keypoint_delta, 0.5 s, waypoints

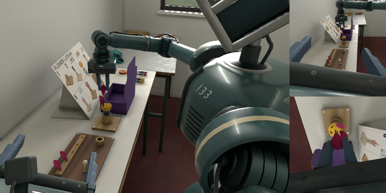R -158 437 878, 2 100 0, -100 2 1, 22. L -135 269 288, -9 7 99, 94 33 6, 110. Base. Camera 632, 2 47 88, 100 -5 0

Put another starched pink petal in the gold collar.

R513534524477501500522500506 L500500500 B500500500
